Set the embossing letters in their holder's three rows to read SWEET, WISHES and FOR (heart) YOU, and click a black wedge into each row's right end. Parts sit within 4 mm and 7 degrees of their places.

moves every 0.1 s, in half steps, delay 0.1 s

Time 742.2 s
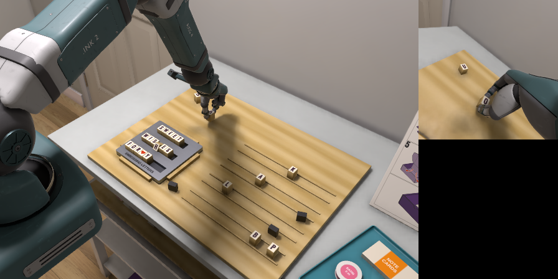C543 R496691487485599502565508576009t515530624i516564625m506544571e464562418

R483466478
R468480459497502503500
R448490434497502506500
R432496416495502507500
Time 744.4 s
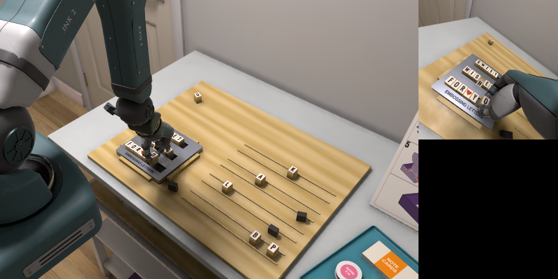C543 R458691441474596495565522573009t515530624i516564625m507544569e454547415

R499502501501502501500
R497506503503504503500
R500510506501504501500
R503512506503502500500
R500512497512500495500
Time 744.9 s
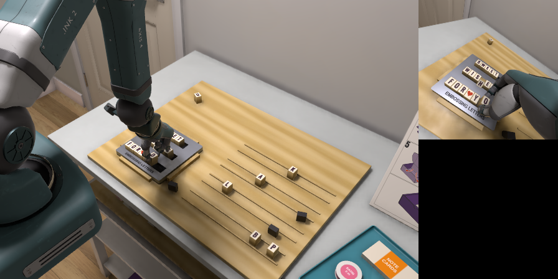C543 R458693442473596497566522572009t515530624i516564625m507544569e455549417

R496510493522500491500
R495508494520500492500
R494508497514500495500
R494508500509500498500
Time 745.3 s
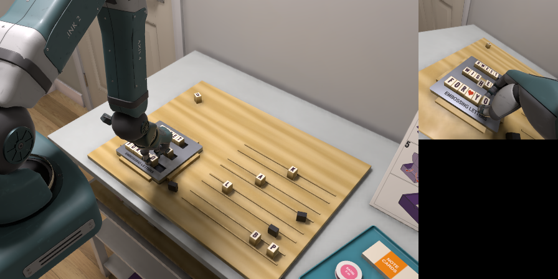C543 R458695441478597508567509574009t515530624i516564625m507544569e455555419

R494504503
hold
hold
hold
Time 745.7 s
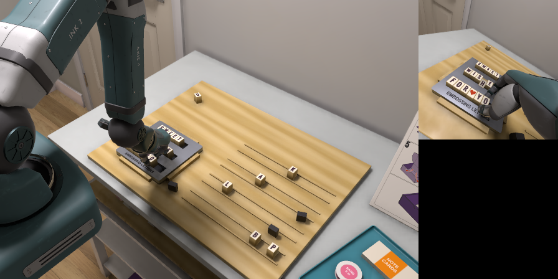C543 R457696442478597511567507574009t515530624i516564625m507544569e455556420

Rt501502500i500498500
Rt499500500i500500501
Rt500498500i500502500
Rt500496500i500504500
Rt500495500i500505499
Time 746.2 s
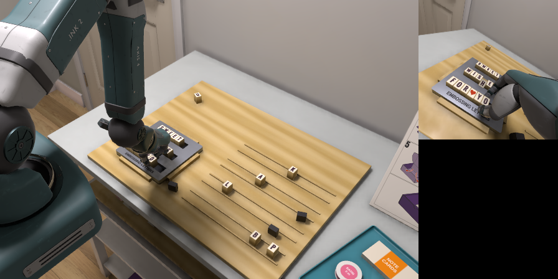C543 R457696442478597511567507574012t515528624i516566626m507544569e455556420

Ri500504500m500500501
Rm500500502
hold
R500488500t500499500m500500502
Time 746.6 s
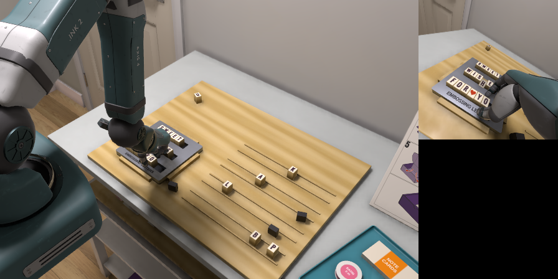C543 R457696442478597511567507574017t515525624i516570626m507544571e455556420

R500468500m500500502
R501458504m500500502
R504462510500496497500m500500502
R510474529498486491500m500500502
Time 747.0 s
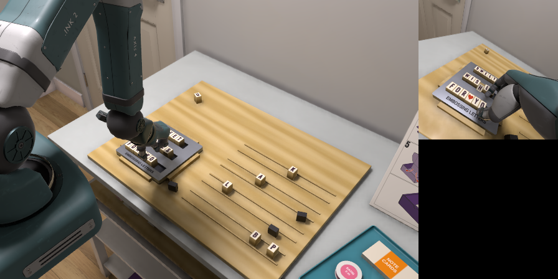C543 R457688443479597511566506575018t515524624i516570626m507544573e453548417

R519484556495472483500
R527492586494458473500
R536498611493446463500
R543500624493440457500
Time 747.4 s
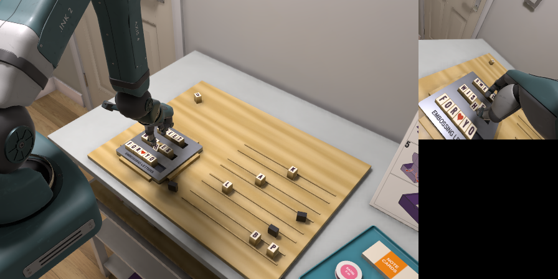C543 R464686460496600503542499591018t515524624i516570626m507544574e451547417

R542500629494438454500
R542502629492438453500
R543504626492440453500
R543504626494442452500
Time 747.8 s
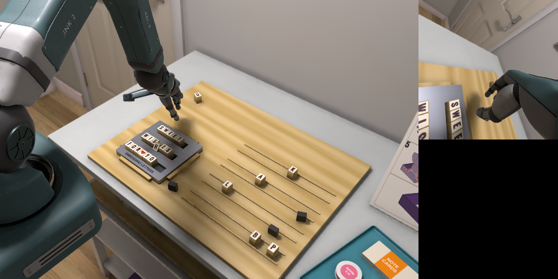C543 R474687487530595502497499600018t515524624i516570626m507544574e451556422

R543504626494442452500
R536508611495450456500
R527514583496462466500
R516514550498476477500
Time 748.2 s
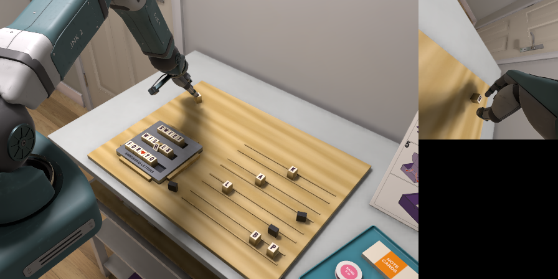C543 R483688511556582513463511592018t515524624i516570626m507544574e450571427

R508512520
R501512504
R500514500
R500514500
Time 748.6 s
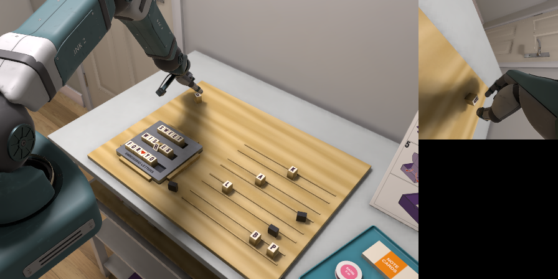C543 R485690514558580516459512590018t515524624i516570626m507544574e451575428

hold
hold
hold
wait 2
R500506497
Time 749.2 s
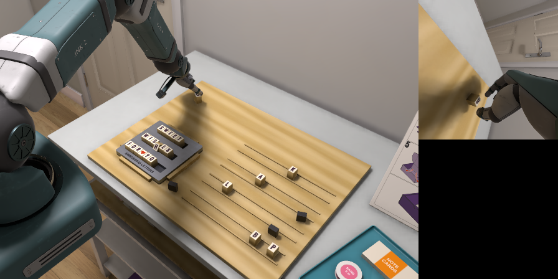C543 R485691514558580516459512591018t515524624i516570626m507544574e451576428

R502514496
R501520499
R500520500
R499516499
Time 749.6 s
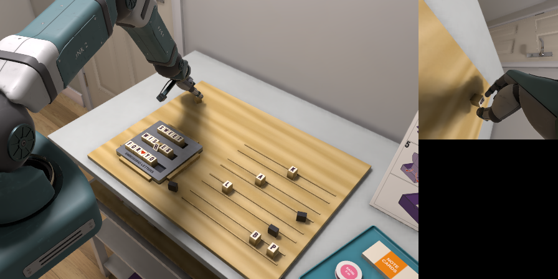C543 R485695514558580515459512591018t515524624i516570626m507544574e451579428

R500510500
R500504500
hold
R500500500
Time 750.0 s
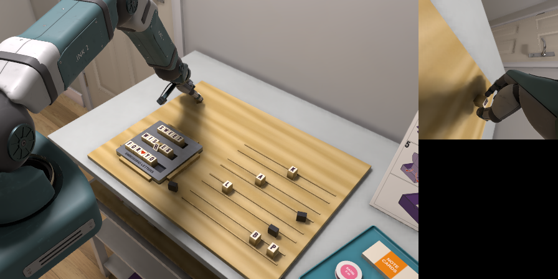C543 R485697514558580516459512591018t515524624i516570626m507544574e451580428

hold
Rt500505500i499494500
hold
Ri500494500
Rt500505500i501493500
Ri501493500
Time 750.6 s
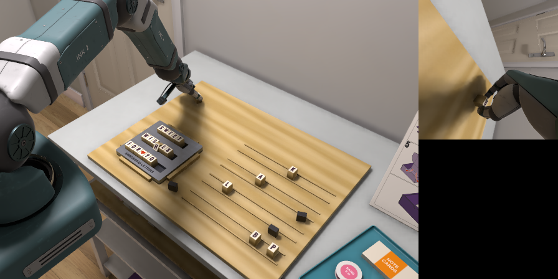C543 R485697514558580516459512591011t515528624i515564626m507544574e451580428

Rt500502500i500496499
Rm500500498
R503502500497506506500t501502499m500500497
R504502502494514514500
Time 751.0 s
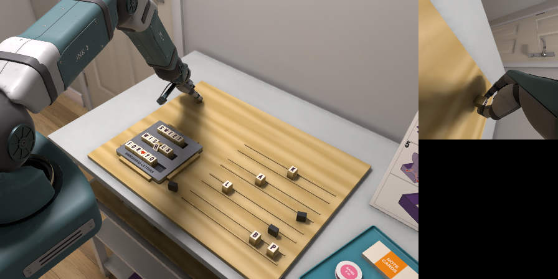C543 R485697514558580515460512591010t515528625i515562626m507544573e451581428

R503502503491522522500t501503499
R504500504490528528500
R506500503492534529500
R506500503494536529500
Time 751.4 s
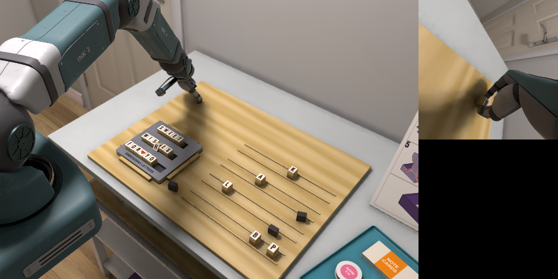C543 R485697514545589501474512596010t515528625i515562626m507544571e452583428

R506502503496538528500
R506502503497538527500
R506502503499538525500
R506502500500538524500
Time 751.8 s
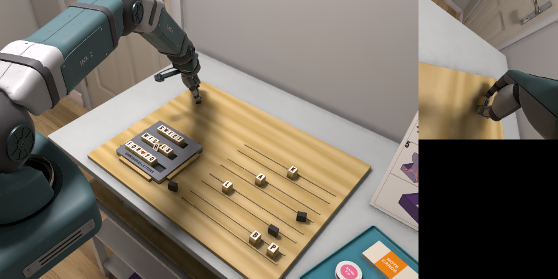C543 R485697514523596488499512599010t515528625i515562626m507544571e454586428

R507502499503536521500
R504502499502530517500
R503502500502522511500
R503502500502514509500
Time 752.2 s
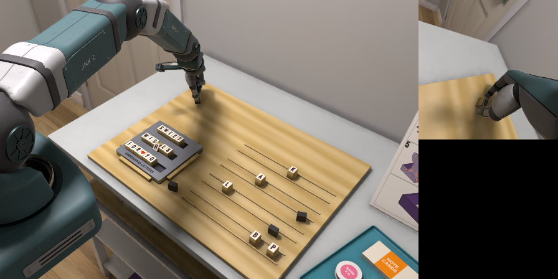C543 R486697514506599486522513597010t515528625i515562626m507544571e455588427

R501502499501508504500
R500500500
R500486500
R500468500
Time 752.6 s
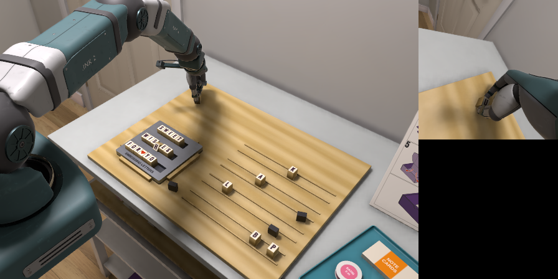C543 R486697514502599486527513595010t515528625i515562626m507544571e455587427

R499450496
R498444489500502500500
R494454476500504503500
R488472460498506504500
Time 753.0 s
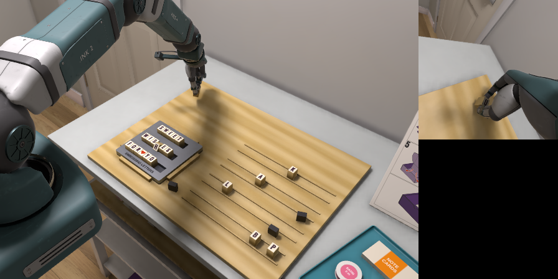C543 R485687512502599487528512595010t515528625i515562626m507544571e455574426

R479486427498510507500
R471494394500516508500
R466496377498520510500
R463498371497520511500
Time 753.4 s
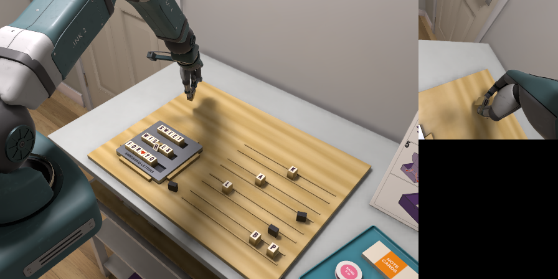C543 R480684494496599487536514592010t515528625i515562626m507544571e454557421

R463498371497522511500
R463498371497522511500
R463498371497522511500
R465500370497522511500
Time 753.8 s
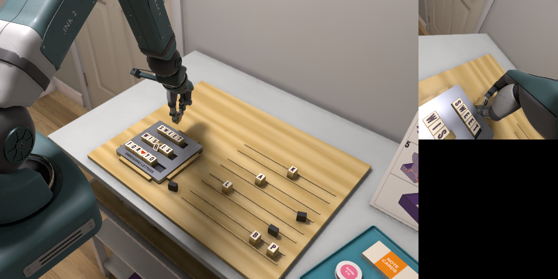C543 R471683467486598487549518585010t515528625i515562626m507544571e454545414

R465500372497524511500
R467502381498522510500
R478510417497514506500
R489520456498508504500
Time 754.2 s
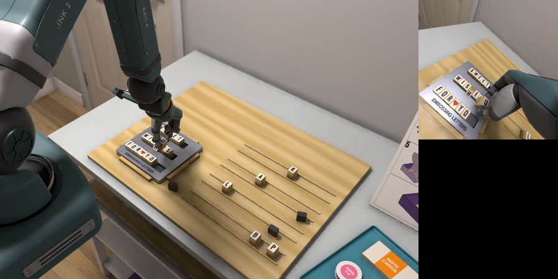C543 R463683441477597489561523576010t515528625i515562626m507544571e455540410

R495528483497504503500
R499528496
R501524499
R501520499
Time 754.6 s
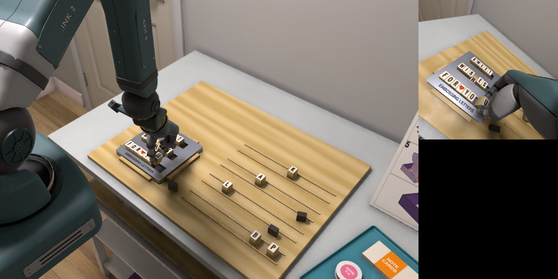C543 R462689437476596489562525574010t515528625i515562626m507544571e457544413

R500512500
hold
hold
hold
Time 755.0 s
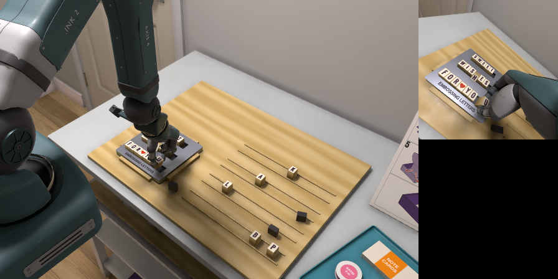C543 R462691437476596489562524574010t515528625i515562626m507544571e457546413

hold
R503502503501510504500
R503504506503518506500
R503508506501512504500
R503510506503504500500
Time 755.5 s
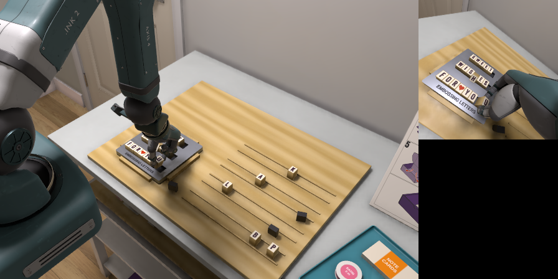C543 R463692438472596492567526570010t515528625i515562626m507544571e458547414

R500510500512502495500
R496510493520500490500
R493510493519500491500
R494508497513500494500
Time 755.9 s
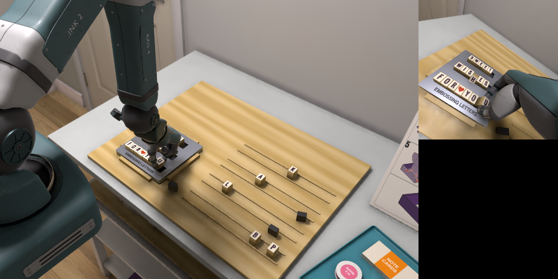C543 R462694438476597501568516571010t515528625i515562626m507544571e459552416

R494506500509500498500
R493504504
R493504507501500501500
R493502507
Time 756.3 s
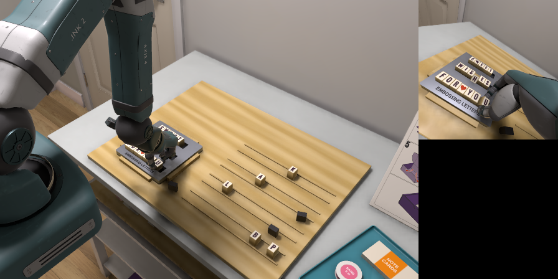C543 R461695438478597506569511572010t515528625i515562626m507544571e458554418

R496502504
hold
hold
hold
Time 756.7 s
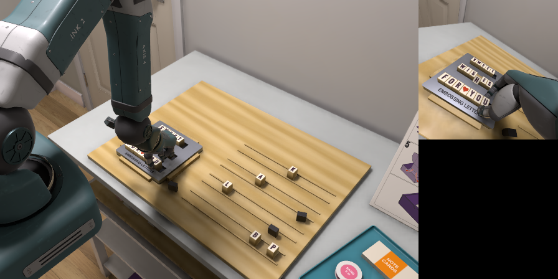C543 R460696439477597506569511572010t515528625i515562626m507544571e458554418

Rt500502500i500499500
Rt501500500i500499500
Rt500498500i500502500
Rt500495500i500504500
Rt500492500i500510500m500500501
Rt500495500i500511500m500500502
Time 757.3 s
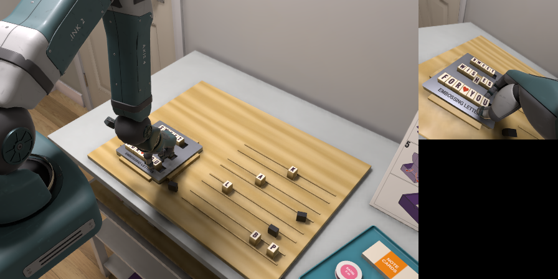C543 R460696439477597506569511572016t515524625i515565626m507544571e458554418

Rt500499499i500510499
Rm500500502
Rt500501500
Ri499503500
